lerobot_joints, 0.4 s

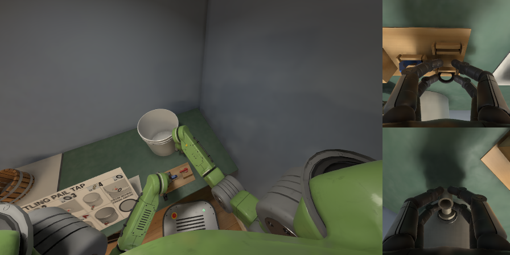R joints -28 -16 55 60 141 104 29, 491 -16 64, 25 0 -97, -80 56 -21, 5, tips 18 -11 145, 18 10 145, -18 15 145, -18 -15 145. L joints -30 -40 20 117 136 102 103, 309 129 30, 29 8 -95, -26 97 0, 14, tips 18 17 143, 18 -13 143, -18 -23 145, -18 23 145. Torso joints 721. Base. Camera 103 -11 818, 57 -9 -81, -15 -99 0
{"right_j1.pos": -27.7, "right_j2.pos": -16.3, "right_j3.pos": 54.8, "right_j4.pos": 60.4, "right_j5.pos": 140.5, "right_j6.pos": 104.2, "right_j7.pos": 29.0, "right_grip.pos": 4, "right_thumb_x.pos": 18.3, "right_thumb_y.pos": -11.2, "right_thumb_z.pos": 144.8, "right_index_x.pos": 18.4, "right_index_y.pos": 10.0, "right_index_z.pos": 145.1, "right_middle_x.pos": -18.4, "right_middle_y.pos": 15.3, "right_middle_z.pos": 145.3, "right_ring_x.pos": -18.4, "right_ring_y.pos": -15.4, "right_ring_z.pos": 145.1, "left_j1.pos": -30.0, "left_j2.pos": -39.7, "left_j3.pos": 20.2, "left_j4.pos": 116.5, "left_j5.pos": 135.7, "left_j6.pos": 101.9, "left_j7.pos": 103.2, "left_grip.pos": 11, "left_thumb_x.pos": 18.4, "left_thumb_y.pos": 16.6, "left_thumb_z.pos": 143.4, "left_index_x.pos": 18.4, "left_index_y.pos": -13.2, "left_index_z.pos": 142.5, "left_middle_x.pos": -18.4, "left_middle_y.pos": -22.9, "left_middle_z.pos": 145.0, "left_ring_x.pos": -18.4, "left_ring_y.pos": 23.4, "left_ring_z.pos": 145.1, "t1.pos": 721.0, "forward.pos": 0.0, "left.pos": 0.0, "turn_left.pos": 0.0}

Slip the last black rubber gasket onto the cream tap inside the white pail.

{"right_j1.pos": -27.7, "right_j2.pos": -16.3, "right_j3.pos": 54.8, "right_j4.pos": 60.4, "right_j5.pos": 140.6, "right_j6.pos": 104.1, "right_j7.pos": 29.0, "right_grip.pos": 0, "right_thumb_x.pos": 18.2, "right_thumb_y.pos": -7.7, "right_thumb_z.pos": 143.8, "right_index_x.pos": 19.4, "right_index_y.pos": 4.6, "right_index_z.pos": 142.8, "right_middle_x.pos": -17.4, "right_middle_y.pos": -4.7, "right_middle_z.pos": 136.3, "right_ring_x.pos": -17.4, "right_ring_y.pos": 3.6, "right_ring_z.pos": 137.2, "left_j1.pos": -29.9, "left_j2.pos": -39.7, "left_j3.pos": 20.2, "left_j4.pos": 116.5, "left_j5.pos": 135.7, "left_j6.pos": 101.7, "left_j7.pos": 103.1, "left_grip.pos": 23, "left_thumb_x.pos": 18.4, "left_thumb_y.pos": 23.0, "left_thumb_z.pos": 147.0, "left_index_x.pos": 18.4, "left_index_y.pos": -23.1, "left_index_z.pos": 146.9, "left_middle_x.pos": -18.4, "left_middle_y.pos": -22.8, "left_middle_z.pos": 147.1, "left_ring_x.pos": -18.4, "left_ring_y.pos": 23.3, "left_ring_z.pos": 147.2, "t1.pos": 721.0, "forward.pos": 0.0, "left.pos": -0.1, "turn_left.pos": 0.0}
